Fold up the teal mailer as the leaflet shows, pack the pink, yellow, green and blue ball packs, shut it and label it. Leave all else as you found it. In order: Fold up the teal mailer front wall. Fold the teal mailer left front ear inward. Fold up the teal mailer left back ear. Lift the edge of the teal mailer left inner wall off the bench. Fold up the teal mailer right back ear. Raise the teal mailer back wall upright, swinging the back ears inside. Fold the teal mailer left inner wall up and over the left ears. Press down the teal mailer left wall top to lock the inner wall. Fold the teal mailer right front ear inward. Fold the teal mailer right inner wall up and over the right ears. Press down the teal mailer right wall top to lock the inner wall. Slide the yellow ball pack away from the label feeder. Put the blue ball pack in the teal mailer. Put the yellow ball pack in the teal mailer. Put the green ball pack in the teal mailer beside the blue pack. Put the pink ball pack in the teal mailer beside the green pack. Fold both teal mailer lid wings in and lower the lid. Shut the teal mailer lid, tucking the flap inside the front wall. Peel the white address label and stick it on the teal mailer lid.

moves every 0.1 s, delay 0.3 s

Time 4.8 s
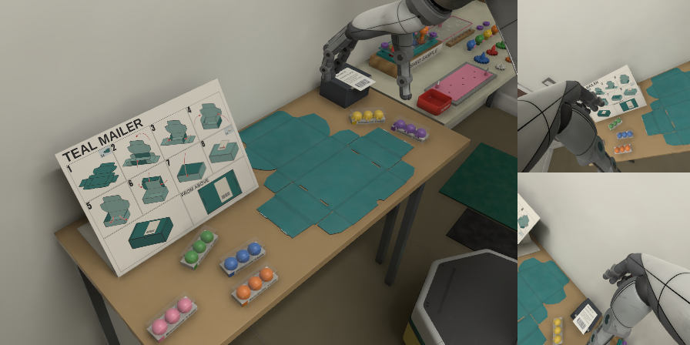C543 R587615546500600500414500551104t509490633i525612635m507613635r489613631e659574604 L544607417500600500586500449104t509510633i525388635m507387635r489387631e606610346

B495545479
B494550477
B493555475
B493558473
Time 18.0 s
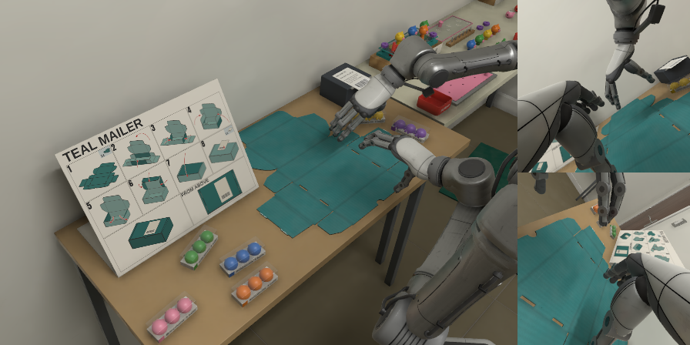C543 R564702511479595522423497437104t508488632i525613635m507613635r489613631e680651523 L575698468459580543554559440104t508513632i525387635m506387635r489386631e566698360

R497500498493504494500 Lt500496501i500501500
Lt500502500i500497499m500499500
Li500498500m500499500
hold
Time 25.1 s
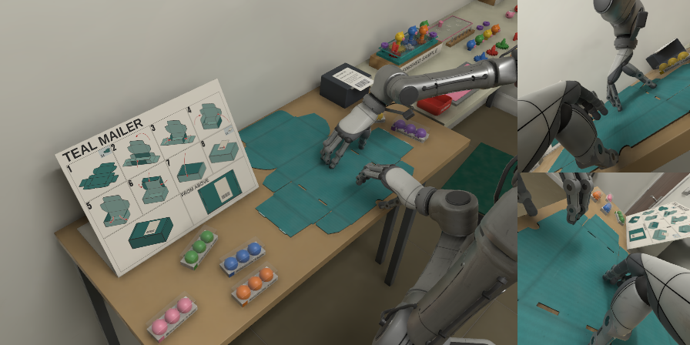C543 R562726510490599508417496444104t508488632i524610636m506611634r489613631e671660517 L574719468460580544554559440061t512488634i525411636m506411635r489409631e564697355

Rt500504501
L499501501
L500501501
L506500507
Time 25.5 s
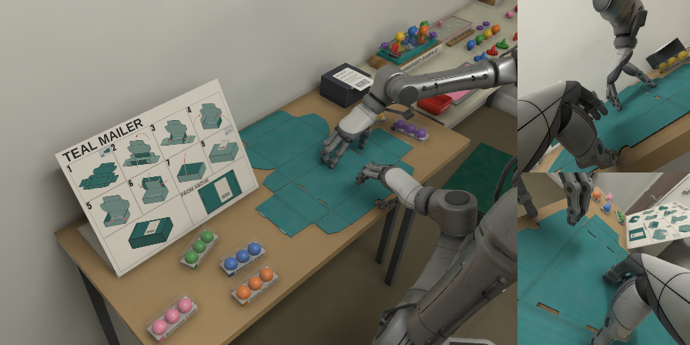C543 R562726510491599508417497444104t508487632i525611635m506611634r489613631e671660517 L573719468460580544554559440061t512488634i525411636m506411635r489409631e564697355

R504522500 L515500515
L521500520500501500500
L521500521e514504523
L514502516
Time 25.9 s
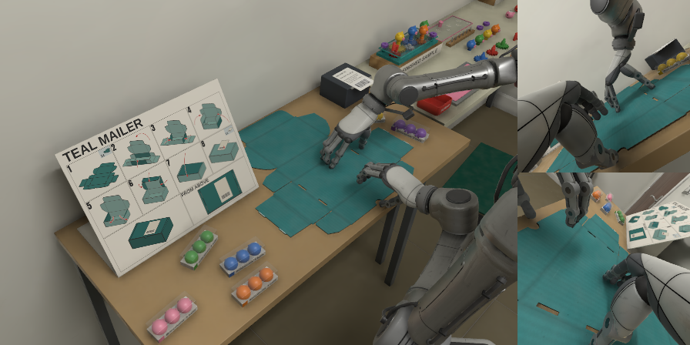C543 R562726510490599508417497444104t508487632i524610636m506611634r489613631e671660517 L575719470460580544554559440061t512488634i525411636m506411635r489409631e565698356

L504505508
L499506502
L498504501
L496504504
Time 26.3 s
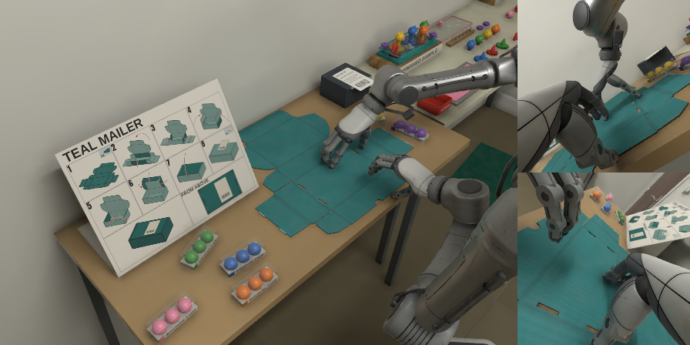C543 R562726510490599508417497444104t508487632i524610635m506611634r489613631e671660517 L583720477460580544553560440061t512488634i525411636m506411635r489409631e572700365

L493503508t500502500
Rt500504501 L491503509
L490503509t500503500
L490504508
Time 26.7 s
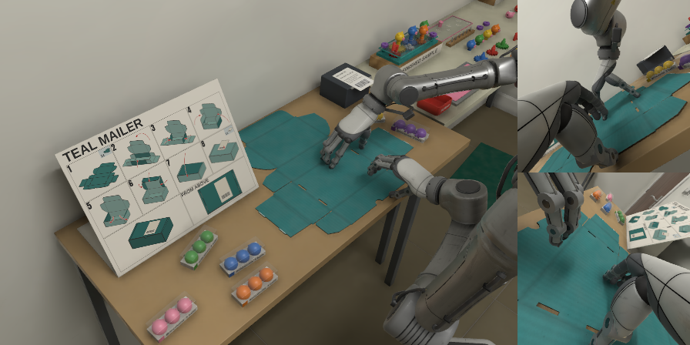C543 R562726510490599509417497444104t508487632i524610635m506611634r489613631e671660517 L582721478460580544553559440059t513486634i525411636m506411635r489409631e572699365

L492506506
L493505505t501495501
L493502504t501493501
L492500505t501491501
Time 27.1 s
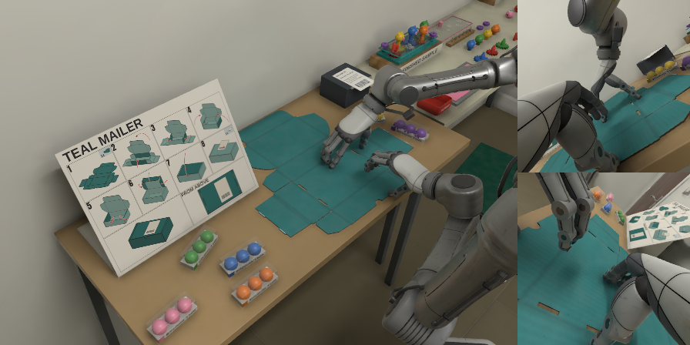C543 R562726510490599509417497444104t508487632i524611635m506611634r489613631e671660517 L581720480461581543554558439067t511494633i525411636m506411635r489409631e571699367

L492498505t502489500
L492496505t502486500
L492494505t503483500e492497504
L492492506t503480500
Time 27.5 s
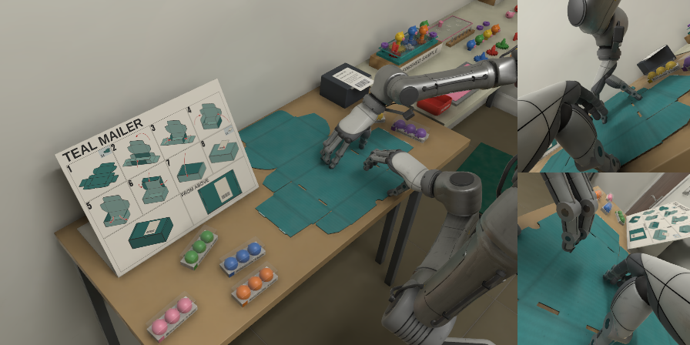C543 R562726510490599509417497444104t508487632i524611635m506611634r489613631e671660517 L580719481461581543554558439071t511498634i525411636m506411635r489409631e571699368

L492491507t504477500
R504522500 L492489508t504475499
L490488509t505472499
L489488511t505470498
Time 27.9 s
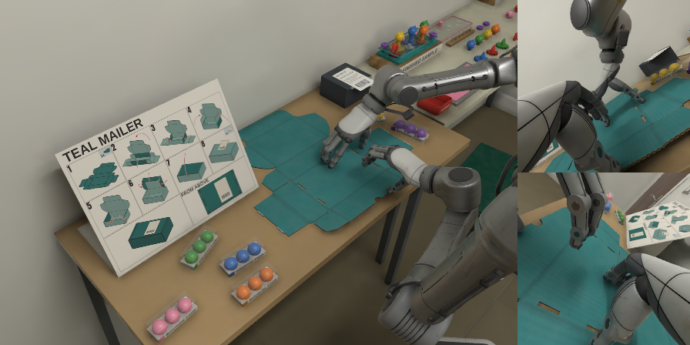C543 R562726510490599509417497444104t508487632i523611635m505611634r489613631e671660517 L579716482461581543554558439073t510500633i525411636m506411635r489409631e570699369

L488490512t505468498
L491494508t506466497
L497500502t506466496
L503505497t505470496
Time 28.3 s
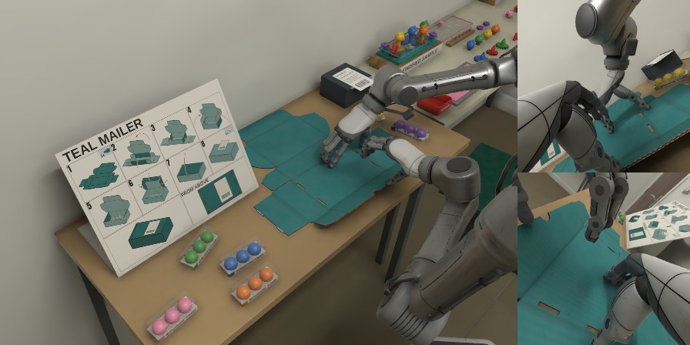C543 R562726510490599509417497444104t508487632i523611635m505611634r489613631e671660517 L577710484461582542554557439072t511498634i525411636m506411635r489409631e569698371

L507506493t501496500e501501493
L510504488t497517503
L510503486t496521503
L501509483t497515502
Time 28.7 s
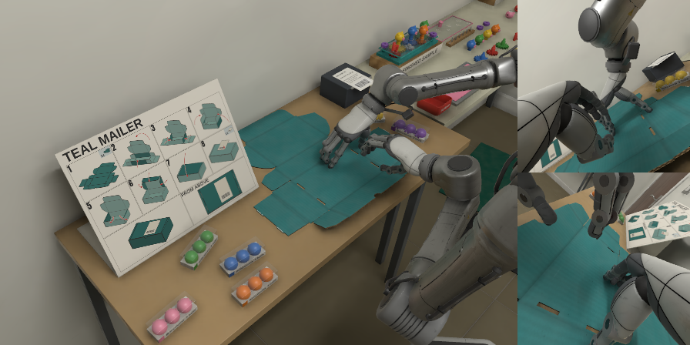C543 R562726510490599509417497444104t508487632i523611635m505611634r489613631e671660517 L578709483460581543554559439038t516465630i525411636m506411635r489409631e569698371

L487517481
L479521479e482496474
L477521479t500501500
L483514486
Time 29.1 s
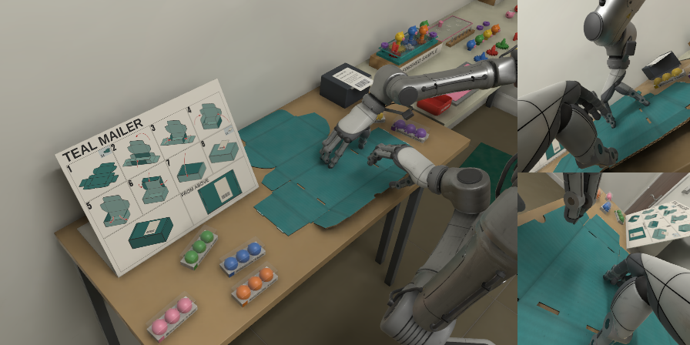C543 R562726510490599509417497444104t508487632i523611635m505611634r489613631e671660517 L580712476460580544553560440060t513486634i525411636m506411635r489409631e570699365

L493506495
L499502500
hold
L498501501
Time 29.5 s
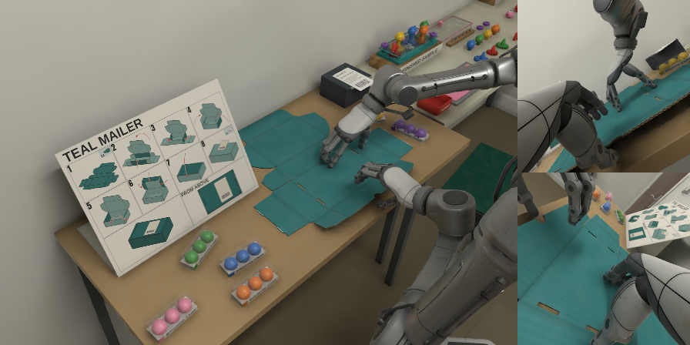C543 R562726510490599509417497444104t508487632i523611635m505611634r489613631e671660517 L572719468460580544553560440061t512488634i525411636m506411635r489409631e563697355

R505521499 L487501501
R505519499 L473501502500501499500
R505518499 L474495503500502499500
R504516499 L485488505500501500500e486494503
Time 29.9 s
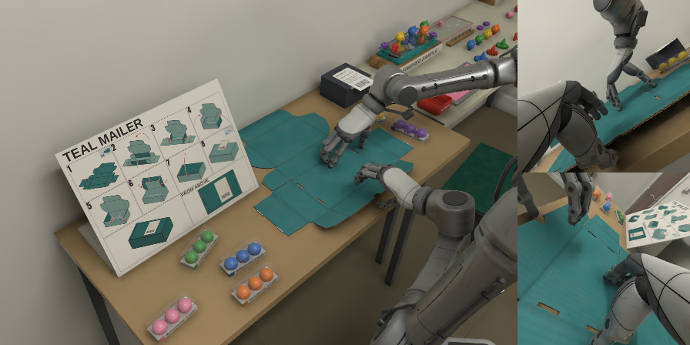C543 R562726510490599509417497444104t508487632i523611635m505611634r489613631e671660517 L570720468460580544553560440061t512488634i525411636m506411635r489409631e562697354

L490482509
L489481513
L486483517t501496500
L483487519t501493500
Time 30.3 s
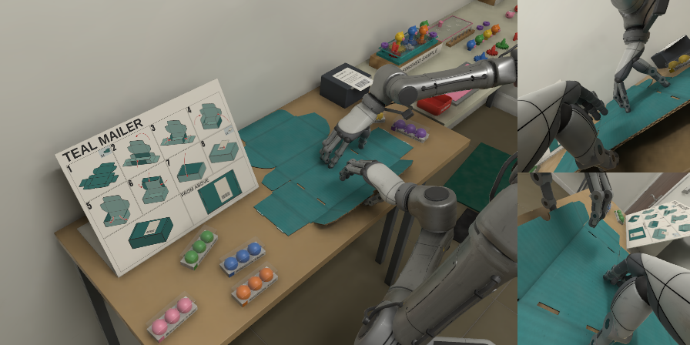C543 R562726510491599508417497444104t508487632i523611635m505611634r489613631e671660517 L563716470461581545553559439064t512490634i525411636m506411635r489409631e557694354

L482494520t502490500e489494517
L481500521t502488500e489494517
L482505520t502488500e492496514
L485509517t502488500e495497511
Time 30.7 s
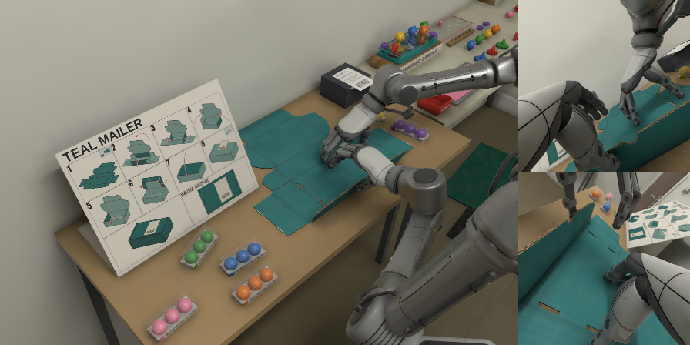C543 R562726510491599508417497444104t508487632i523611635m505611634r489613631e671660517 L557710477461581544553559439068t511495634i525411636m506411635r489409631e554693359

L488511513t502487500e497498509
L491511510e498498507
L493510508t502489500
L494511507t502488500
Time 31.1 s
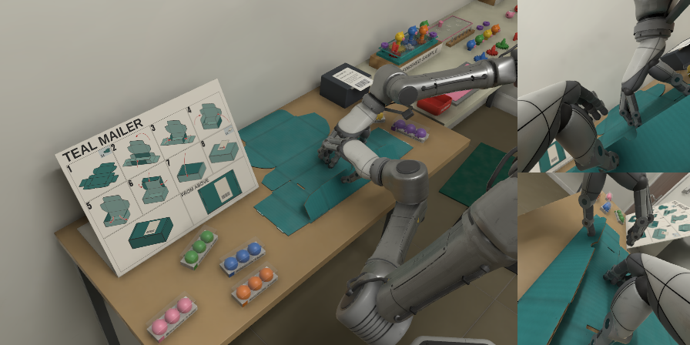C543 R562726510491599508417497444104t508487632i523611635m505611634r489613631e671660517 L550712485461581544553559439063t512490634i525411636m506411635r489409631e550691365

Lt502487500
Lt502486500
L499504500
L506496493t502486500
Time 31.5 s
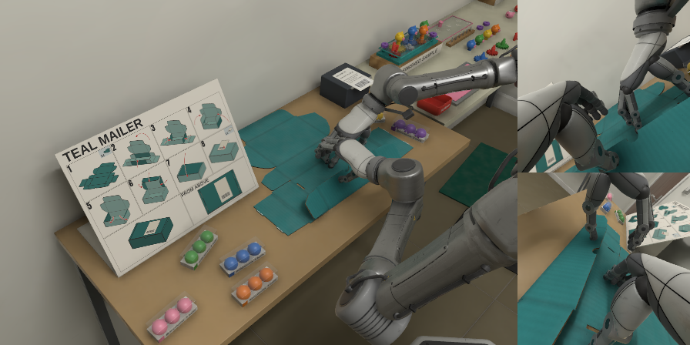C543 R562726510490599509417497444104t508487632i523611635m505611634r489613631e671660517 L549713486462582543553557438064t512491634i525411636m506411635r489409631e549690367

L512491487t502487500
L517492481t501493499e506504486
L519499478t500498500e507504484
L519506477t500502500e509505482
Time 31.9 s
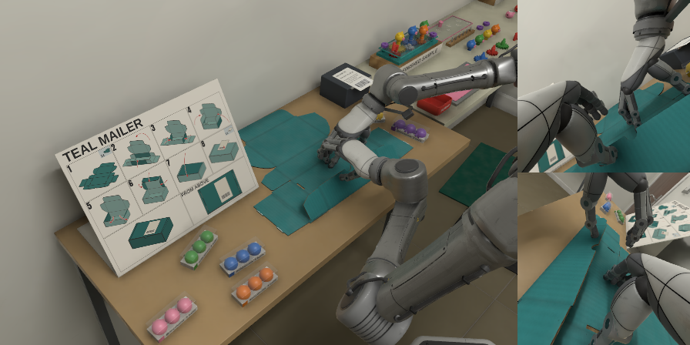C543 R562726510491599508417497444104t508487632i523611635m505611634r489613631e671660517 L552711482462581544553558438053t514480634i525411636m506411635r489409631e551692364

L505507474499503499500t499505500e496497473
L485502469496508497500t499508500e475484462
L473501468494511496500t499508500e462473458
L468503469492512495500e458465460
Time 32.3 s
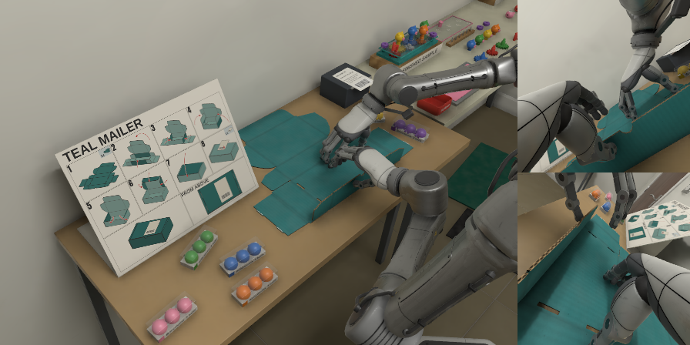C543 R562726510491599508417497444104t508487632i524611635m505611634r489613631e671660517 L559711474462581545552559439052t514479634i525411636m506411635r489409631e553693359

L467505471491512494500e457458463
L468505472491512494500e460454466
L477503480493509496500t500501500
L491501492
